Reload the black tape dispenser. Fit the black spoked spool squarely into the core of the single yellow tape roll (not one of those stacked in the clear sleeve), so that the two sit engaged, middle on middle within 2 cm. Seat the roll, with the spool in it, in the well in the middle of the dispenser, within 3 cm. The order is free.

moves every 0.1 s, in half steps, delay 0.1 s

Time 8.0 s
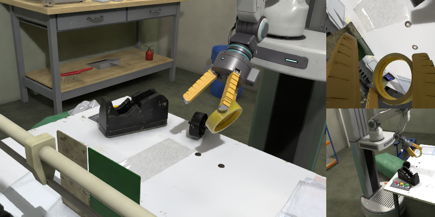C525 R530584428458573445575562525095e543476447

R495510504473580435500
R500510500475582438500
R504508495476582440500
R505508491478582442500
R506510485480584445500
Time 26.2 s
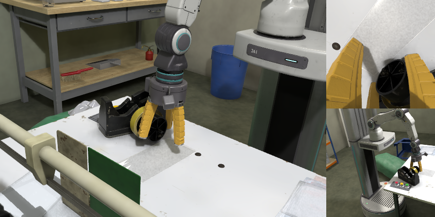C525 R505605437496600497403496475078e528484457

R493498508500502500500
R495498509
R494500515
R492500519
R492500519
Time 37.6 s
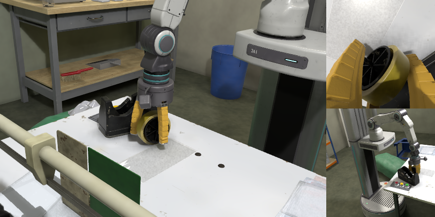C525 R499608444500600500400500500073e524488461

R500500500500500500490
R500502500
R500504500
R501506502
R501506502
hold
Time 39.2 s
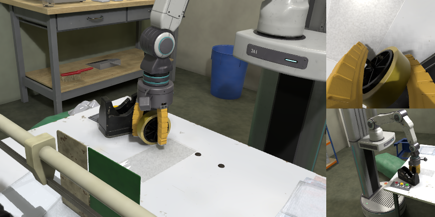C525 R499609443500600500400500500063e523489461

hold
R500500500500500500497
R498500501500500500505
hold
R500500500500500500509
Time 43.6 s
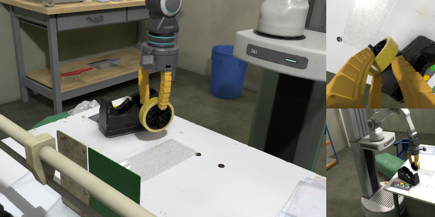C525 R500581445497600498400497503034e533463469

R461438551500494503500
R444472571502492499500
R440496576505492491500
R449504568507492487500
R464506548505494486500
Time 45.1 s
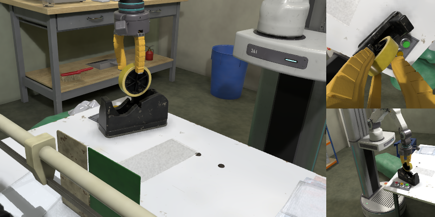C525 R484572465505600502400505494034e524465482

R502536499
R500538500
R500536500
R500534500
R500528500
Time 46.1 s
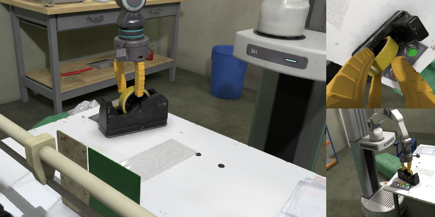C525 R484588465505600502400505494034e519475479

R501502502
hold
hold
R501502502502500499516
hold
R501502502500500500500
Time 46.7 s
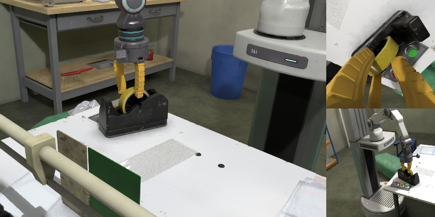C525 R484588465505600502400505494034e519475479

hold
hold
hold
R499494498500500500513
R500484500
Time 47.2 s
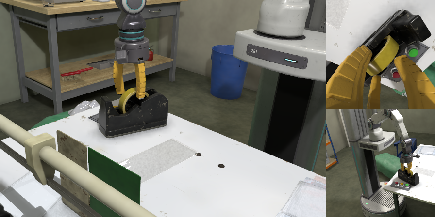C525 R484588465505600502400505494050e519475479

R500468500
R501450502498500504500
R505442504495500514500
R516446508490500526500
R523456510485500537500
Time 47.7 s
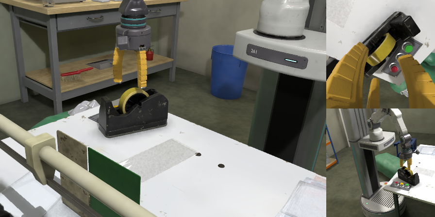C525 R485577466498600499400498494061e526462482

R525466509483500541500
R522474508484500538500
R519478508486500534500
R513482507490500526500
R508486504493500518500
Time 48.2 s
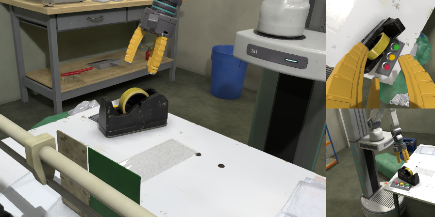C525 R491569468465593486407464497061e535451486

R504492502496500511500
hold
hold
hold
hold
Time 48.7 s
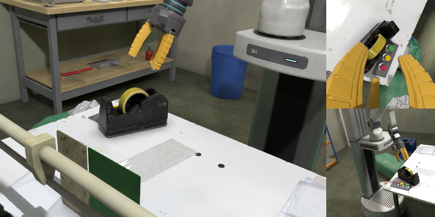C525 R492568468459590484409458498061e536450486

hold
R499502498
hold
hold
R498500501
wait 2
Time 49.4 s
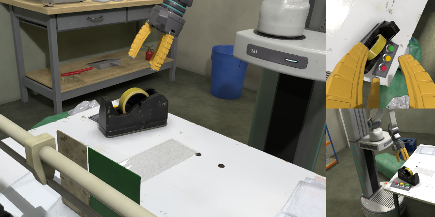C525 R491568468459590484409458498061e536450486

hold
hold
hold
hold
hold
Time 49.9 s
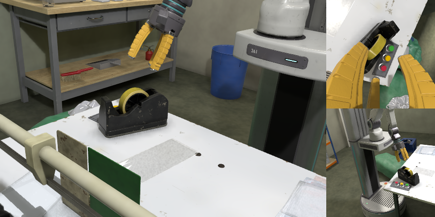C525 R491568468459590484409458498061e536450486

done
